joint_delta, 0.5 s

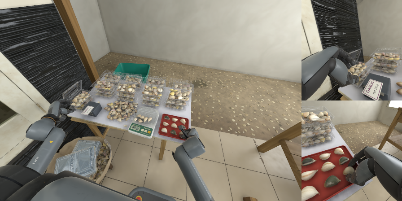R joints -7 11 -38 107 -25 -64 100, 501 -81 18, 30 44 -85, 71 -69 -11, 9, tips 16 29 124, 25 64 125, 6 44 68, -13 40 60. L joints -33 31 23 107 4 -13 68, 424 613 146, 71 1 -71, -49 -71 -50, 32, tips 17 -22 124, 26 -70 125, 6 -71 125, -15 -71 121. Torso joints 564. Base. Head 16 46. Camera 127 22 660, 67 19 -72, 28 -96 0

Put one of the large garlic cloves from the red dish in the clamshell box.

R543515468545531452475491t502505499i500495499m500500495r500501496 L500500500500500500500500t500501500i500500500m500499500r500500500 E499500
